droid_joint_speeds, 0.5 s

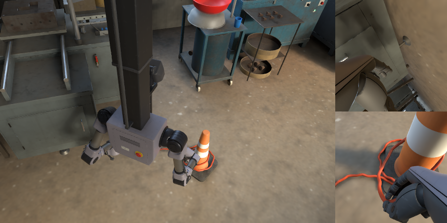R joints -7 9 75 -156 51 -142, 370 -164 176, -15 59 -80, 72 -49 -50, 4, tips 20 42 121, 22 62 126, 5 60 125, -11 37 59, -27 36 55. L joints -30 16 92 126 100 -151, 33 486 257, -82 55 -15, -57 -80 19, 96, tips 15 12 123, 26 -105 124, 5 -106 125, -16 -106 122, -40 -102 103. Torso joints 23. Base. Camera -795 -486 2003, 64 25 -72, 40 -91 4

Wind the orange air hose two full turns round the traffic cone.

[-0.07, 0.28, -0.29, 0.00, -0.44, -0.71, 1.00, 0.000, 0.000, 0.000, 0.000, 0.000, 0.000, 0.000, 0.000, 0.000, 0.000, 0.000, 0.000, 0.000, 0.000, 0.000, 0.00, 0.00, 0.00, 0.00, 0.00, 0.00, 0.00, 0.000, 0.000, 0.000, 0.000, 0.000, 0.000, 0.000, 0.000, 0.000, 0.000, 0.000, 0.000, 0.000, 0.000, 0.000, 0.000, 0.000, 0.000, 0.000]
